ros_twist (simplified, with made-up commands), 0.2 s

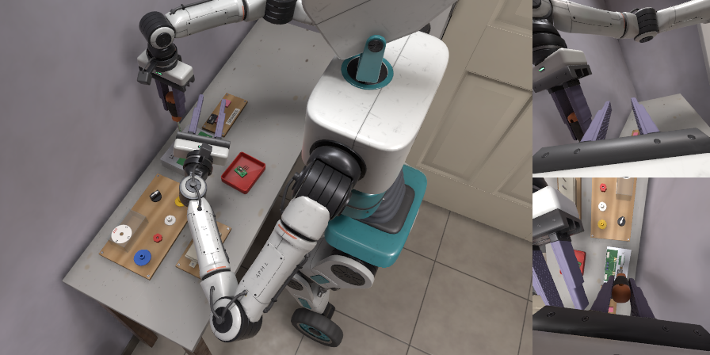R 527 84 987, 5 0 -100, 100 -2 5, 32. L 431 45 1018, 37 -93 5, -91 -37 -20, 47. Base. Camera -59 656 1887, 25 -47 -85, -88 -47 -1

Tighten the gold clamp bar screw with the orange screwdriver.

right_twist: {linear: {x: -0.001, y: 0.001, z: -0.020}, angular: {x: 0.04, y: 0.02, z: -0.20}}
right_gripper: {position: 0.000}
left_twist: {linear: {x: 0.000, y: 0.000, z: 0.000}, angular: {x: 0.00, y: 0.00, z: 0.00}}
left_gripper: {position: 0.047}
cmd_vel: {linear: {x: 0.000, y: 0.000}, angular: {z: 0.00}}
